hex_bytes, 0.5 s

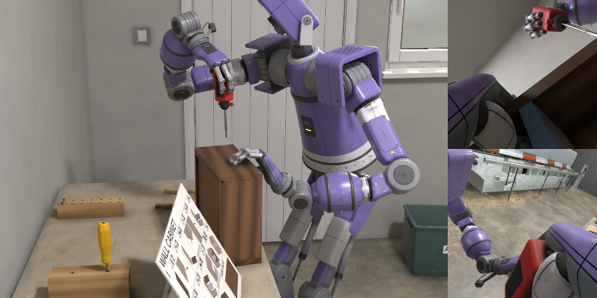R 5 352 1767, 26 96 6, 52 -9 -85, 34, tips 0 21 122, 22 66 124, 5 73 126, -15 66 122. L 20 538 1600, -96 -1 -27, 1 100 -5, 11, tips 15 -33 125, 22 -59 125, 4 -59 125, -13 -58 122. Base. Camera 791, 0 29 96, 100 1 0

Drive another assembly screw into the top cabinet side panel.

800800800800800800CDD7F27F77FD800800800800800800800800800800800800800800800C217F38FB82B81175681F7FC77F8117FC781810800800800
